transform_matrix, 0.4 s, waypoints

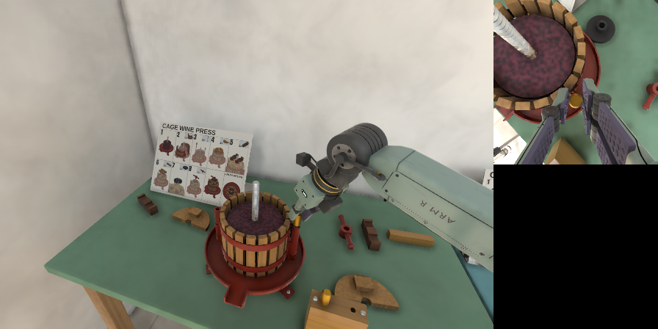R 689 35 228, 31 31 -90, 70 -71 0, 17. Base. Camera 242 27 615, 82 26 -51, 30 -95 0
matrix: 0.640 0.702 0.312 0.689 0.630 -0.712 0.309 0.035 0.439 -0.001 -0.899 0.228; gripper: 0.017
base: 0.000 0.000 0.000

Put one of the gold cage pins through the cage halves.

matrix: 0.641 0.702 0.312 0.688 0.630 -0.712 0.310 0.035 0.439 -0.002 -0.898 0.220; gripper: 0.000
